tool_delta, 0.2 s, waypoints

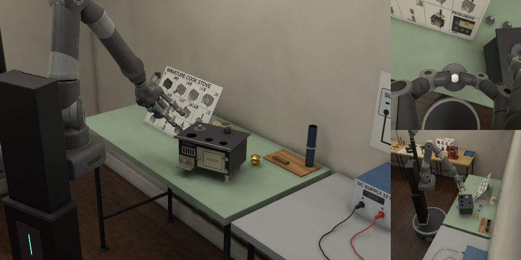R -147 846 2061, 34 86 39, 79 -4 -61, 10, tips 0 -20 157, 30 95 176, 0 14 160, -30 95 176. Base. Camera 1057, 0 41 91, 100 0 0

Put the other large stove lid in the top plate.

R494561486492499512490t500505497i500500500m500491495r500501500 B500500500
